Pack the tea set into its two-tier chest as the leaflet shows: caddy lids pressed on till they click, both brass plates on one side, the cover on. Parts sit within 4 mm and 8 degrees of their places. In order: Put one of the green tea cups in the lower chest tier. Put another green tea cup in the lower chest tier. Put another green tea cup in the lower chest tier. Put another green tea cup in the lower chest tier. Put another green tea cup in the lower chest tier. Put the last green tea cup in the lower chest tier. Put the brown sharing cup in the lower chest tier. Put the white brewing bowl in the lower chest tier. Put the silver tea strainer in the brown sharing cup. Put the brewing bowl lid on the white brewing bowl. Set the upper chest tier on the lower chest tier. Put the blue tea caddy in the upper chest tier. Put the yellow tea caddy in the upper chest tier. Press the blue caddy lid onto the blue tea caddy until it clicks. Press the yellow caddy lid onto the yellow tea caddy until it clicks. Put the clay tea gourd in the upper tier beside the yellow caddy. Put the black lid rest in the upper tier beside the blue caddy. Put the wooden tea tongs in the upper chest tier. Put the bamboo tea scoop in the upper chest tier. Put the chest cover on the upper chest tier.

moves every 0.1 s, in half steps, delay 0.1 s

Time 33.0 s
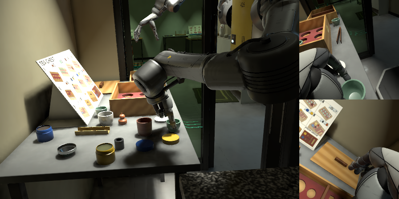C517 R497523617500600500400500498104t509490633i525612635m507613635r489613631e601432628 L517585449535594504513500401032t513483634i517416636m507453580r489457571e556523356

Lt500503500i500501500
Lt499500500i500505499m500500499
Lt500494499i501511498m500500496r500499497
Lt500489499i501513498r500500497
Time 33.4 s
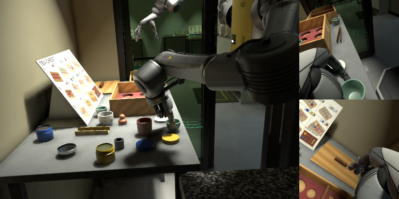C517 R497523617500600500400500498104t509490633i525612635m507613635r489613631e601433628 L517585449534594504513500401031t513483634i516420635m507453580r489457571e556523356

L503496500t500488498m500500497r500500497
L503482500t501486498i501513498m500500497r500500497
L502462501t501485498m500500497r500500497
L498434509500498500500t501486498m500500497r500500497e490466494
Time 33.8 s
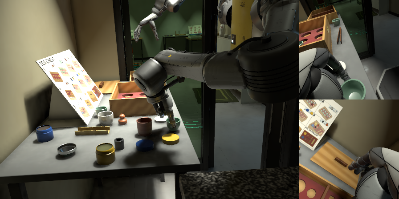C517 R496523617500600500400500498104t509490633i525612635m507613635r489613631e601433628 L517583449534594504513500401029t513482634i516421635m507453575r489456567e556523356

L493416520500494500500t501486498m500500497r500499497e481460497
L484418542500486500500t501486498m500500497r500499497e468470509
L476434564500478500500t501487498m500500497r500499497
L466454585500472500500t501487498i502514497m500500497r500499498
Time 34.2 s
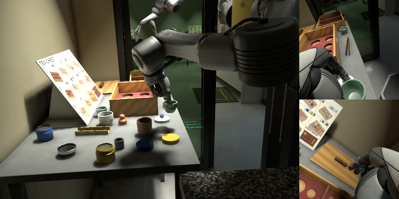C517 R497523617500600500400500498104t509490633i525612635m507613635r489613631e601433628 L514566458533594507522499403029t513482634i516421635m507453571r489455562e550515357

L461470596503468500500t501487498m500499497r500499498
L460482601503466500500t501487498r500499499
L460486601502464501500t500486498m500499499r500499499
L460486601500464503500t500486498
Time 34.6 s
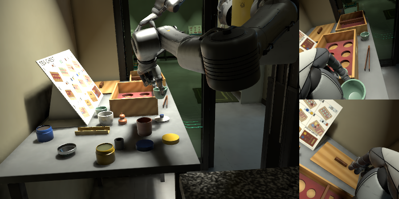C517 R496523617500600500400500498104t509490633i525612635m507613635r489613631e601433628 L506562476532594514542499409029t513482634i517422635m507452568r489454561e540519365

L462486602500464503500t500486498
L462486602502464501500t500486498
L460492601502464501500t500486498i501513498
L463504595502466504500t500486498
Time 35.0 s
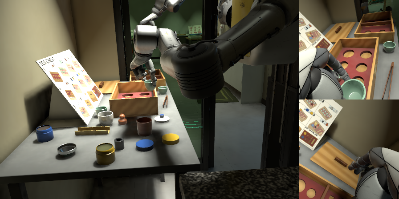C517 R496523617500600500400500498104t509490633i525612635m507613635r489613631e601432628 L496559501527594522566499425029t513482634i517422635m507452568r489454560e525529387

L468522586500470503500t500486498
L476552564500478503500t500486498
L486576543500484503500t500486498
L494576522t500486498
